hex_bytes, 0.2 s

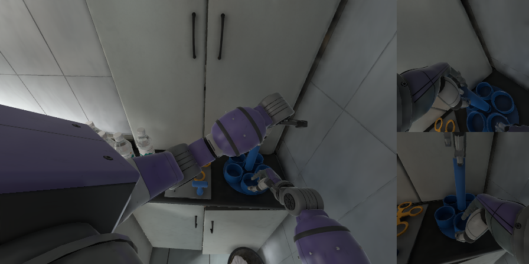R 212 556 352, -49 83 28, 49 0 87, 21, tips 15 22 124, 15 72 125, 6 44 74, -10 40 66. L 233 420 459, -1 100 1, -21 0 -98, 26, tips 16 -25 124, 24 -64 125, 6 -66 125, -10 -43 56. Base. Head 40 40. Camera 1445, 0 64 77, 100 0 0

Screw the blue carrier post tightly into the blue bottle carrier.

800800800800800800C948008008008008008008008008008008008008017FF849800800800E32800800800800800800800800800800800800800800800800800
